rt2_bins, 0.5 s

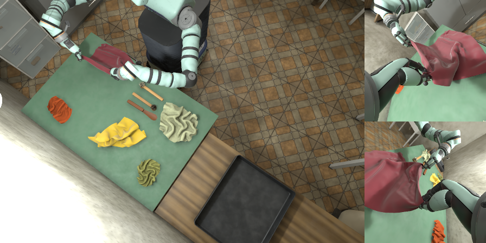R 645 -142 120, 18 8 -98, 8 99 10, 0, tips 9 35 105, 18 37 104, 5 45 106. L 609 83 86, 8 -5 -100, -21 98 -7, 0, tips 15 -50 101, 19 -60 105, 4 -41 102. Base. Camera 847 667 1245, -20 -15 -97, -57 82 -1

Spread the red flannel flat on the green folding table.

0 175 129 86 115 118 126 255 128 128 128 128 128 128 128 128 128 166 129 101 140 130 136 255 128 128 128 128 128 128 128 128 128 128 128 128
